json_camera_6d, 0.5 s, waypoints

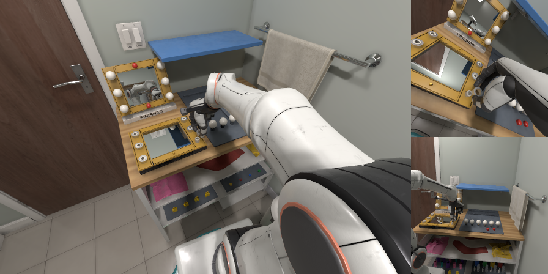R -24 -27 728, 0 72 69, -39 -64 67, 26, tips 21 43 176, 34 90 178, 9 92 178, -14 61 80, -31 59 72. Base. Head -20 45. Camera 584, 0 -71 -71
{"arm": {"position": [-0.024, -0.027, 0.728], "rotation": [-0.922, 0.270, -0.277, -0.387, -0.637, 0.667], "gripper": 0.026, "thumb": [0.021, 0.043, 0.176], "index": [0.034, 0.090, 0.178], "middle": [0.009, 0.092, 0.178], "ring": [-0.014, 0.061, 0.080], "little": [-0.031, 0.059, 0.072]}, "base": [0.000, 0.000, 0.000], "head": [-0.342, 0.784]}

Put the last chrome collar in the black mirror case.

{"arm": {"position": [-0.039, -0.013, 0.733], "rotation": [-0.922, 0.275, -0.272, -0.380, -0.516, 0.768], "gripper": 0.012, "thumb": [0.022, 0.051, 0.175], "index": [0.033, 0.088, 0.177], "middle": [0.009, 0.086, 0.177], "ring": [-0.015, 0.061, 0.079], "little": [-0.031, 0.059, 0.072]}, "base": [0.000, 0.000, 0.000], "head": [-0.341, 0.784]}
